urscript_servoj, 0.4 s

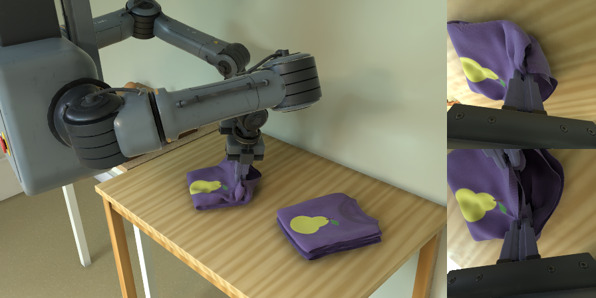R joints 97 19 -114 99 -55 8 -74, 454 -15 75, -4 23 -97, 90 -41 -13, 4. L joints 97 18 -116 83 -64 24 42, 496 76 76, -20 -15 -97, 90 -42 -12, 5. Torso joints 527. Base. Camera -162 -980 777, 45 76 -47, 85 -53 -5
servoj([1.6944, 0.3377, -1.9811, 1.7352, -0.9621, 0.1333, -1.2960]) # right
rq_move(244) # right
servoj([1.6973, 0.3112, -2.0250, 1.4449, -1.1115, 0.4230, 0.7398]) # left
rq_move(242) # left
set_torso([0.527])
set_base([0.000, 0.000, 0.0000])

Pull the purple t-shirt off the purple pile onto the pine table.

servoj([1.6530, 0.3324, -2.0077, 1.6342, -0.9334, 0.1765, -1.3768]) # right
rq_move(255) # right
servoj([1.6516, 0.2103, -2.0650, 1.2691, -1.1159, 0.4818, 0.6779]) # left
rq_move(255) # left
set_base([0.000, 0.000, -0.0001])
